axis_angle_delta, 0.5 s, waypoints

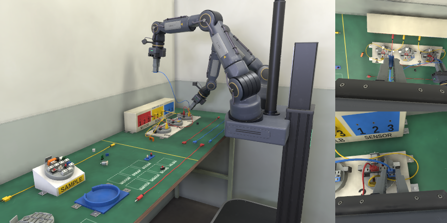R 503 -183 71, 63 0 -78, 0 -100 0, 18. L 581 118 351, 13 0 -99, -1 -100 0, 9. Base. Camera -229 1386 483, 49 -84 -24, -87 -50 -1

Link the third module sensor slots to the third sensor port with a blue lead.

right position: 0.0 0.0 -0.8; gripper: 0.0
left position: 0.0 0.1 -0.1; rotation: 0.07 -0.12 0.99 0.6; gripper: 0.0
base: 0.0 0.0 0.0
